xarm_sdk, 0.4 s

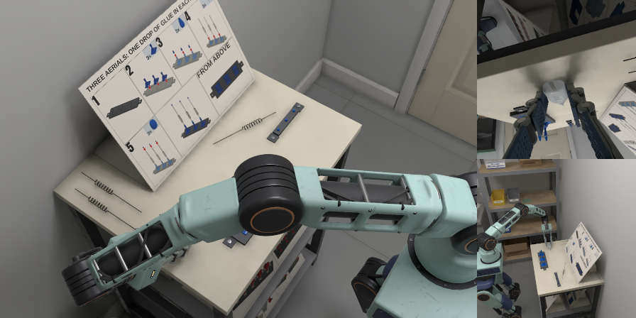R 503 233 26, -1 -71 -70, 100 -1 -1, 32. Base. Camera 111 557 1084, 32 -45 -83, -82 -57 0
arm.set_servo_cartesian([503.2, 232.9, 26.0, -179.1, 45.2, 90.1])
arm.set_gripper_position(195)
base.move(0.0, 0.0, 0.0)

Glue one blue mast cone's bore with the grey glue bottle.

arm.set_servo_cartesian([496.3, 208.3, 64.4, -178.7, 36.9, 90.7])
arm.set_gripper_position(175)
base.move(0.0, -0.1, 0.0)
